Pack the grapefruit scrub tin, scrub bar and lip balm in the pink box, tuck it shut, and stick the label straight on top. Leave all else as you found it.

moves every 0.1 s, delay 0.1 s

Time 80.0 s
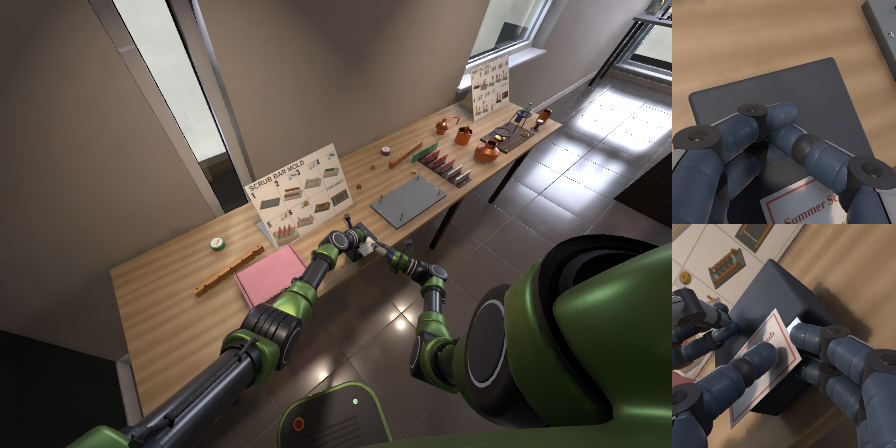C552 R540707385446537575573566520006t500488645i512512647m488511647e556655276 L518704396506577564596478518000t500498641i512500644m488502644e468633283

Rt500505500i500494500m500494500
Rt500502500i500497500m500498500
R500499499t500505498i500495498m500495498
R500499499501500499500t500510495i500492496m500491496 Li500510495m500510495
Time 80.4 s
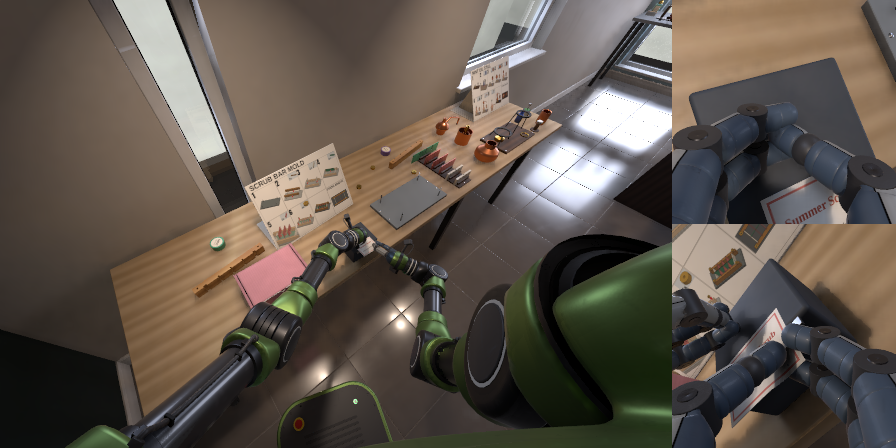C552 R540707385446537575573566520000t500493646i512507647m488506647e556655276 L518704396506577564596478518000t500499641i512500644m488502644e468632283

R498498498504500493500t500514492i500489494m500488494
R497497498509500487500t500507496i500495498m500494497
R496495497514500480500t500508496i500495498m500494497
R495494497517500476500t500509496i500494497m500492496
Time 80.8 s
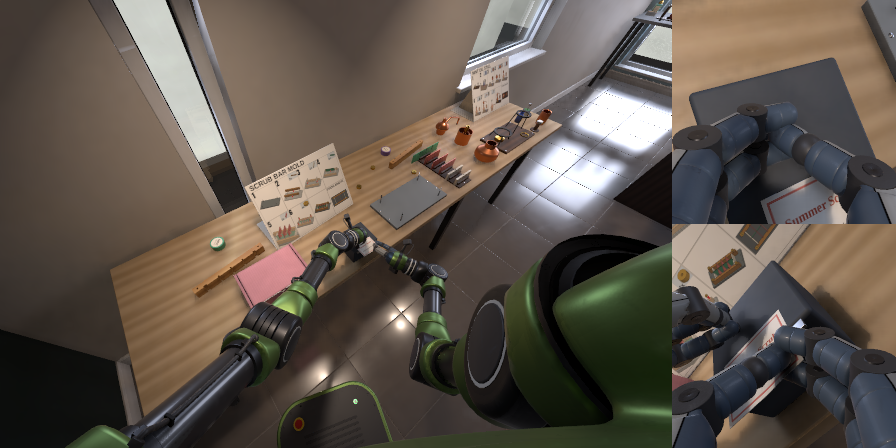C552 R540707385448538577577559523000t500496643i512503645m488503646e556655274 L518704396506577564596478518000t500499641i512499644m488502644e468632283

R493492496519500474500t500511495i500492496m500490495
R492491496519499473500t500513493i500490495m500488494
R491489496518499475500t500514492i500489495m500486493
R491488495516500478500t500514491i500488494m500485492
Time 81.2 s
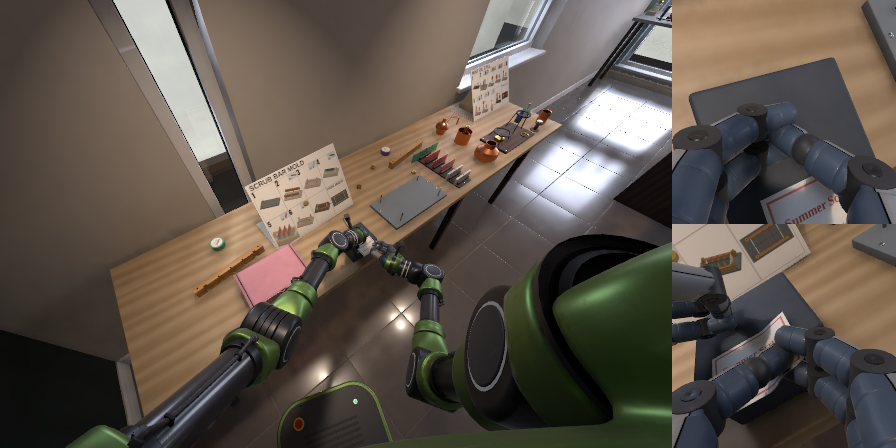C552 R538705384459534585590528532000t500498643i512503645m488504646e552657267 L518704396506577564596478518000t500499641i512499644m488502644e468632283

R493487496512500484500t500515491
R495486497508500490500m500483491
R497485498506499494500t500514492
R496492497503500496500m500485492
